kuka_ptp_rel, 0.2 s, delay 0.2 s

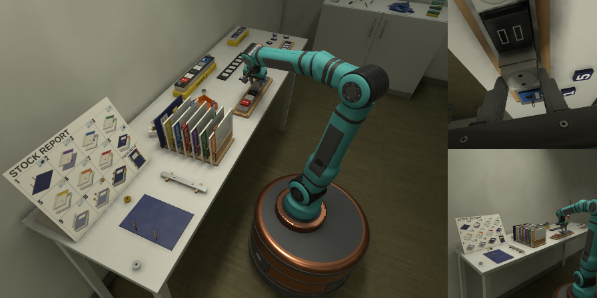R joints 36 -11 118 -26 62 70, 430 -378 68, -5 -44 -89, 99 -10 0, 40. Camera 184 938 873, 22 -68 -70, -95 -31 1

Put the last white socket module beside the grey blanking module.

GRIP(0.6)
